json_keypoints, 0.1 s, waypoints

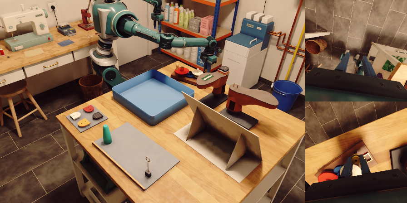R 493 -568 87, 0 0 -100, 12 -99 0, 22. L 472 121 162, 0 1 -100, 24 -97 -1, 38. Base. Camera -561 -1786 985, 37 71 -60, 89 -46 0
{"right": {"points": [493.6, -568.4, 207.4, 490.5, -547.5, 87.5, 495.5, -588.7, 87.4]}, "left": {"points": [472.5, 120.5, 282.0, 479.0, 93.0, 161.8, 465.0, 149.2, 162.2]}, "base": [0.0, 0.0, 0.000]}

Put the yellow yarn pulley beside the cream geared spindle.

{"right": {"points": [493.1, -569.4, 185.5, 491.4, -558.5, 65.5, 494.0, -579.8, 65.5]}, "left": {"points": [472.1, 120.0, 282.3, 479.0, 92.1, 162.2, 464.0, 148.8, 162.4]}, "base": [-0.6, -0.3, 0.000]}
